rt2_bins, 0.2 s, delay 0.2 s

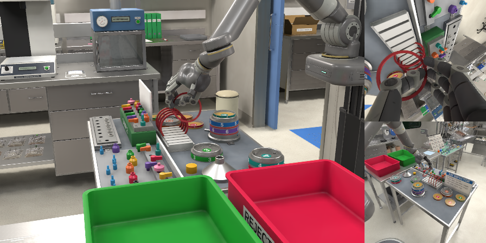R 736 97 174, 41 -56 -72, 83 -10 55, 1, tips 0 -11 175, 30 5 176, 0 13 179, -30 4 176. Base. Camera 962 1497 539, -17 -94 -30, -98 18 -1

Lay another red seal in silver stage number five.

0 112 123 130 156 128 132 255 128 128 128 128 128 128 128 128 128 128 128 128 128 128 128
